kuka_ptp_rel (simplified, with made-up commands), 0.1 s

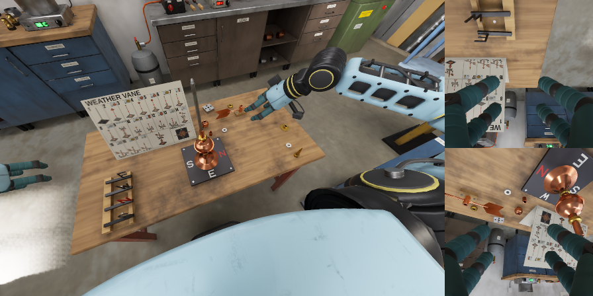R joints 40 94 -37 132 88 -55 -79, 451 -274 320, 51 30 -81, -50 87 0, 64, tips 19 -40 131, 19 40 131, -19 40 131, -19 -40 131. L joints 72 103 -74 125 80 -60 -64, 440 419 294, 50 0 -87, 0 100 0, 43, tips 18 29 131, 19 -30 131, -19 -29 131, -19 29 131. Torso joints 692. Base. Camera 117 -23 678, 51 -18 -84, -34 -94 0

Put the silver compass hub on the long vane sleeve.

R: PTP_REL {A1 1.37, A2 2.42, A3 -2.84, A4 -1.00, A5 -0.36, A6 0.64, A7 2.10}
R: GRIP(64.3)
L: PTP_REL {A1 -0.09, A2 -0.02, A3 -0.12, A4 0.01, A5 -0.15, A6 0.17, A7 0.08}
L: GRIP(43.4)
SET_torso({t1 1.1})
